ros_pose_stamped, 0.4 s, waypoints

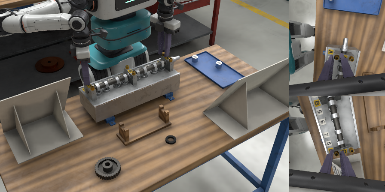R 289 -356 166, 0 0 -100, 88 -48 0, 23. L 328 21 167, 0 0 -100, 99 16 0, 23. Base. Camera 1321 -900 995, -61 49 -62, 63 78 0
right_pose: {position: {x: 0.2888, y: -0.3557, z: 0.1658}, orientation: {x: 0.861, y: 0.508, z: 0.002, w: 0.001}}
right_gripper: {position: 0.0231}
left_pose: {position: {x: 0.3285, y: 0.0210, z: 0.1665}, orientation: {x: 0.648, y: 0.762, z: 0.001, w: 0.002}}
left_gripper: {position: 0.0231}
base: {forward: 0.0000, left: 0.0000, turn_left: 0.000}

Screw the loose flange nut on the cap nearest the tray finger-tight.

right_pose: {position: {x: 0.2890, y: -0.3559, z: 0.1653}, orientation: {x: 0.550, y: 0.835, z: 0.002, w: 0.000}}
left_pose: {position: {x: 0.3285, y: 0.0210, z: 0.1659}, orientation: {x: 0.247, y: 0.969, z: -0.002, w: 0.000}}
base: {forward: 0.0000, left: -0.0001, turn_left: 0.000}
